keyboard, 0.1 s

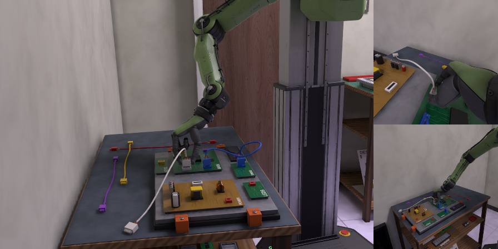R -25 429 1135, 0 93 -38, -99 -4 -10, 10, tips 19 29 124, 17 63 125, 7 45 63, -10 43 55. Base. Camera 1271, -1 27 96, 100 5 0

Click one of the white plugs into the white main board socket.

> x10 thumb 0 2 -1 index 0 -2 -1
